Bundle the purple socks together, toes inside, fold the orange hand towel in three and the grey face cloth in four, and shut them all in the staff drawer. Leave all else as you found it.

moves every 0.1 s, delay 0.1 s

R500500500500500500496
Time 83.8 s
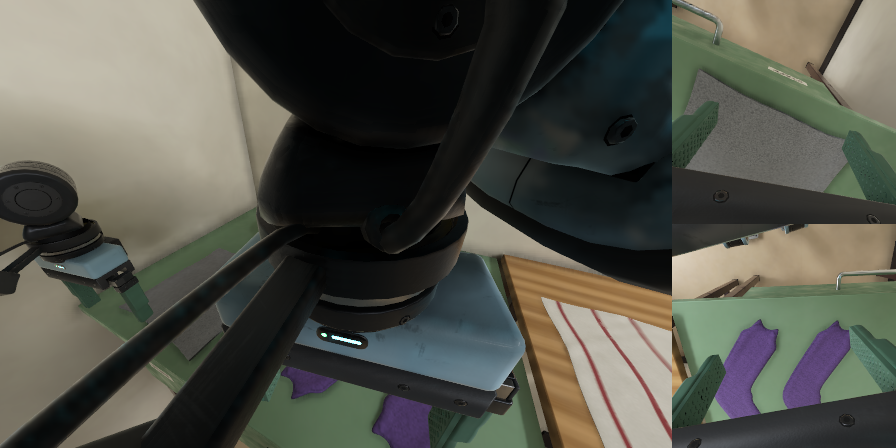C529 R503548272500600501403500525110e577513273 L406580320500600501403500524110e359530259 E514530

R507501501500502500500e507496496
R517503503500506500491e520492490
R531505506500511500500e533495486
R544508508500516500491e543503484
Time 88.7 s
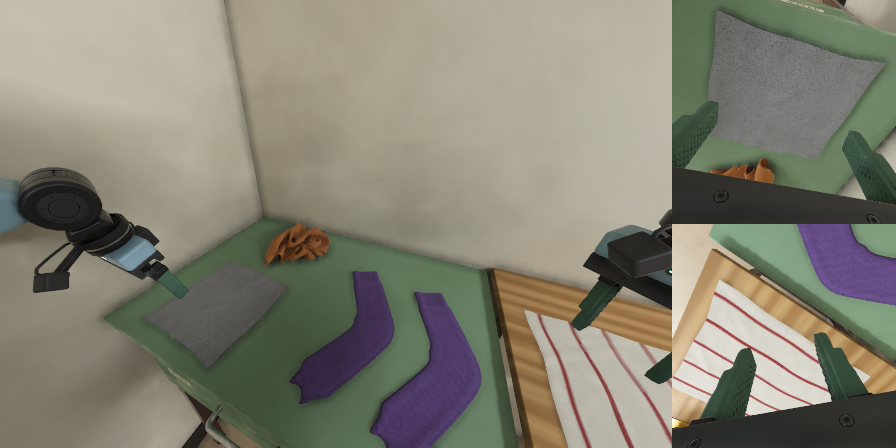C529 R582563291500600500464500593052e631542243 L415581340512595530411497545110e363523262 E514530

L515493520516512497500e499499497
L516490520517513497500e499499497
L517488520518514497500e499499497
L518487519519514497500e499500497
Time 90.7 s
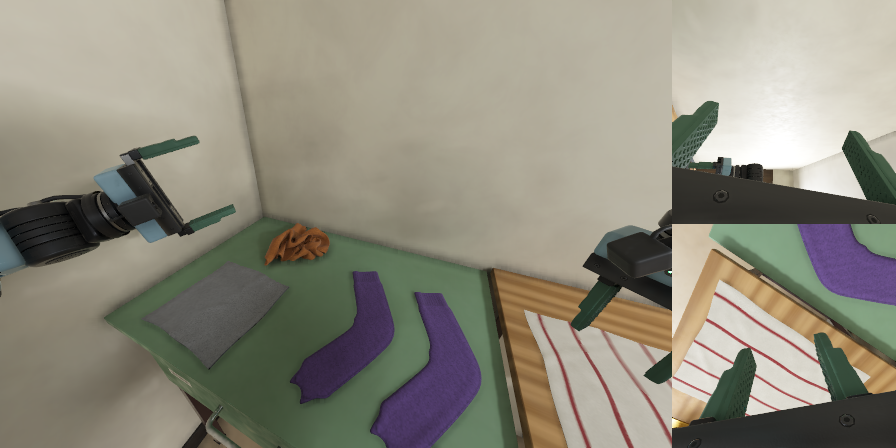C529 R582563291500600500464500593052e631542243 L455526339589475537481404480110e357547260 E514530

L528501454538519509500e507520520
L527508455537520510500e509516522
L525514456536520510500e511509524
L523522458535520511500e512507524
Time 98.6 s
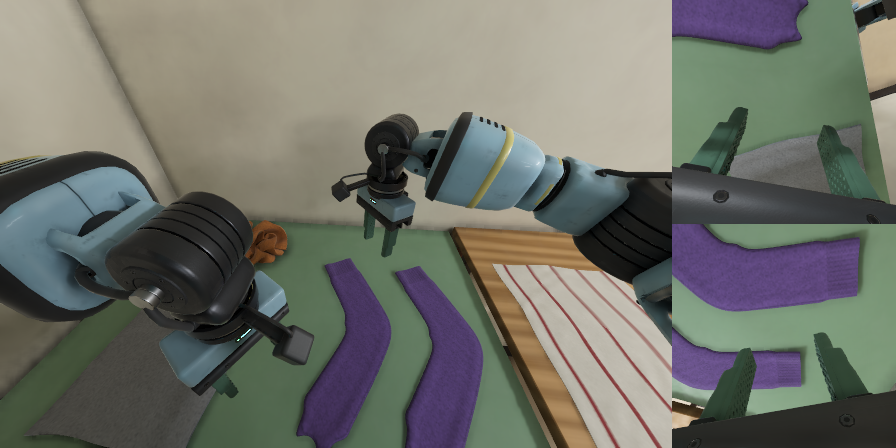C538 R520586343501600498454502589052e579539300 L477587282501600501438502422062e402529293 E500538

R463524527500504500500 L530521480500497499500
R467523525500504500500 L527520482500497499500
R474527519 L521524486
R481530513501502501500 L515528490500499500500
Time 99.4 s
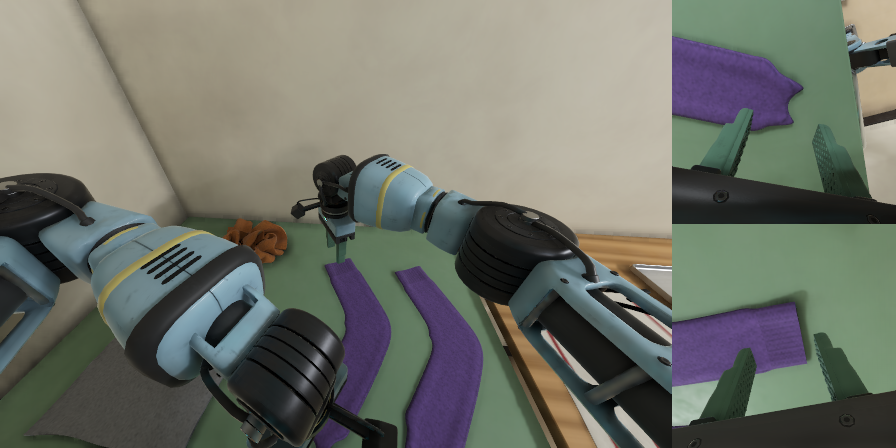C538 R502609357501600497461503592052e552551301 L492609272501600502443502418051e422541301 E500538

R500509500 L500508500
L500502500
hold
hold
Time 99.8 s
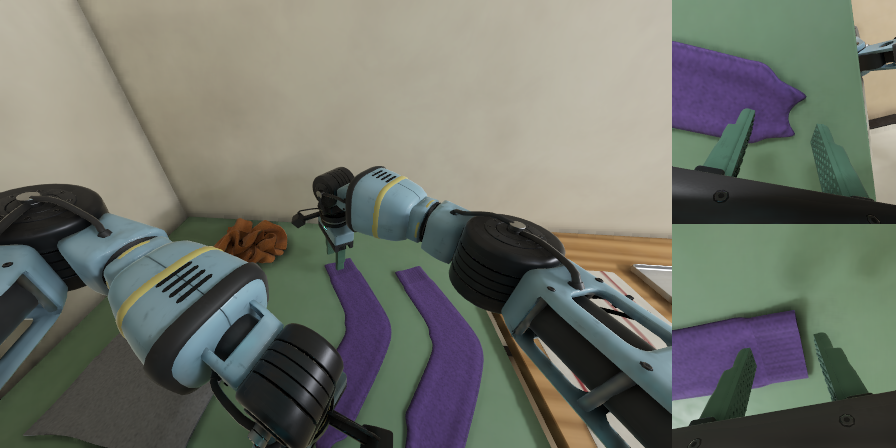C538 R502612357501600498461503592052e552552301 L492612272502600502443502418051e422542301 E500538

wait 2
R503503501 L501503501
R507509503 L504508503
R509514504 L505513504
R506515504 L503514504
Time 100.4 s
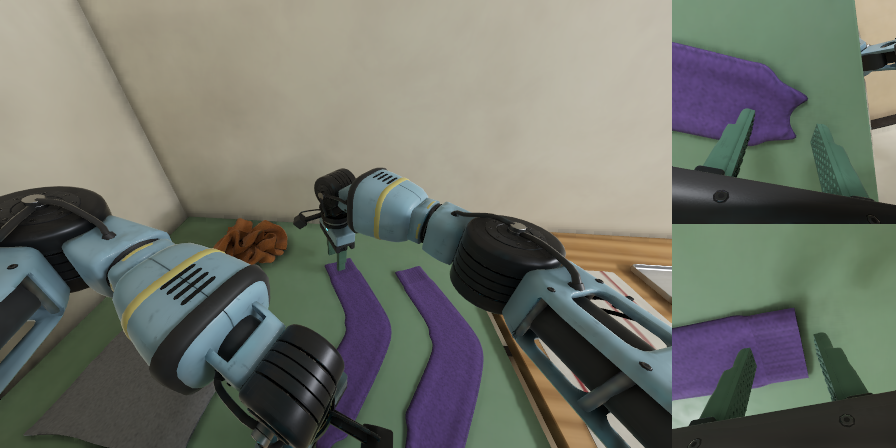C538 R504615358501600498461503592052e553554301 L493615273502600501443502418051e423544301 E500538

R503512502 L501511502
R500507500 L500506500
R500504500 L500503500
R500504500 L500503500
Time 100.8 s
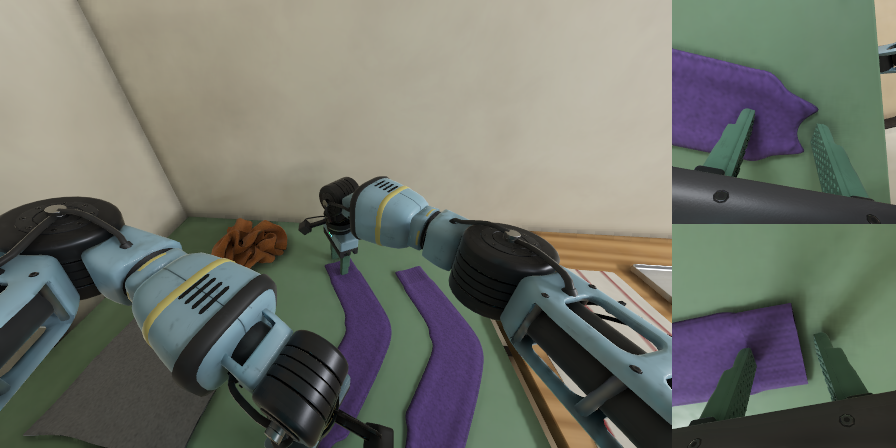C538 R505619358501600498461503592052e552556300 L494619274502600502443502418051e424547301 E500538

R500504500 L500503500
R500504500 L500502500
L500502500
R500504500 L500503500
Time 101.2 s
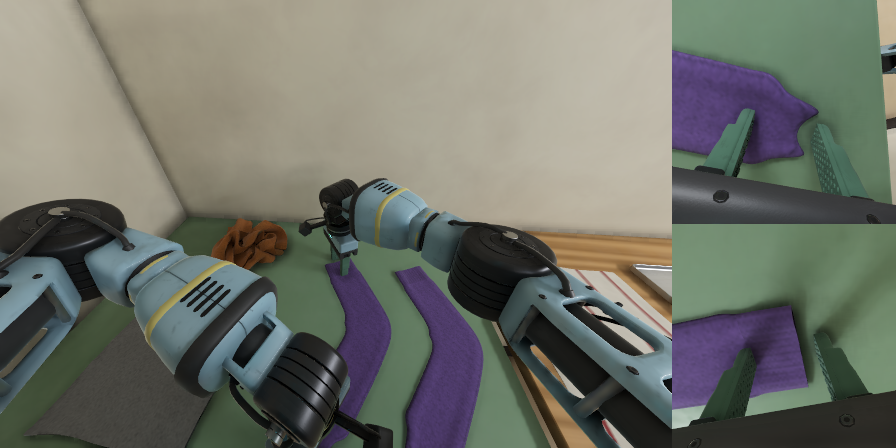C538 R505620359501600498461503592052e552556301 L494620274502600502443502418051e424547302 E500538

R501504499500500500489 L501503501500500500491
R502504497 L502502503
R502504496501500500480 L503502504500500501486
R502504496 L503503504
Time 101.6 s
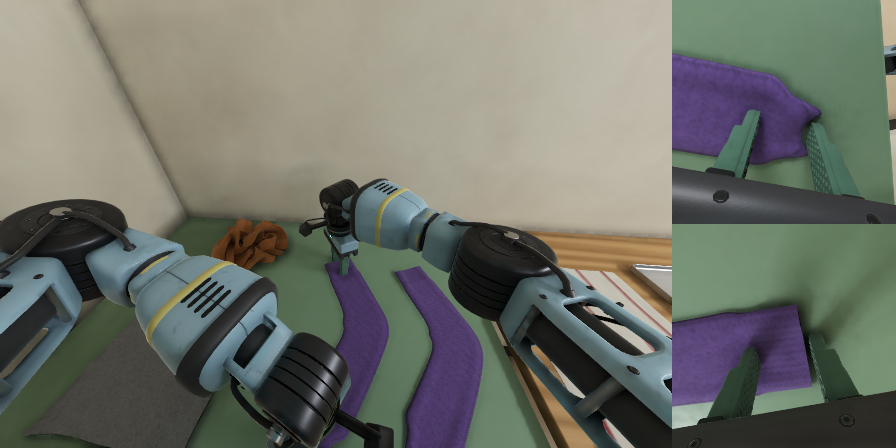C538 R505620358501600497461503592035e554556301 L495620275502600503443503418035e424547302 E500538

R502504496500500501490 L503503504499500500490
R503504495 L503502505
R503504495500501500490 L502502505499500500490
R503504495 L503503505
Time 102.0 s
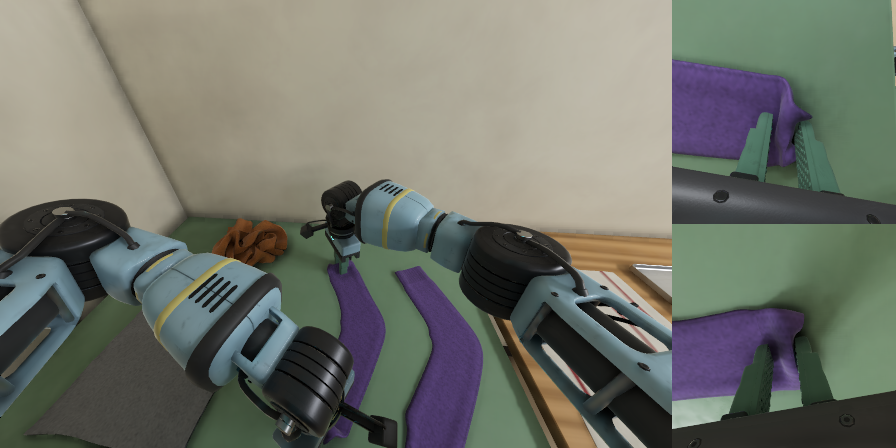C538 R506620356501600498461502592015e558556301 L496620276502600502443503418015e425547302 E500538

R503504495500500500494 L503503504500500501494
R502504495500500500494 L503502505500500500494
R502504496 L502502504
hold
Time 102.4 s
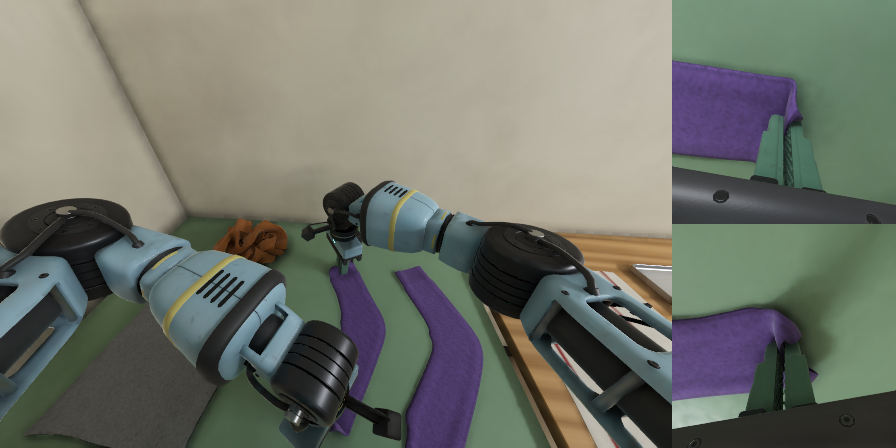C538 R507620354501600498462502592004e561556301 L497620278502600502443503418004e425547302 E500538

hold
hold
Le500507499
Le497513499
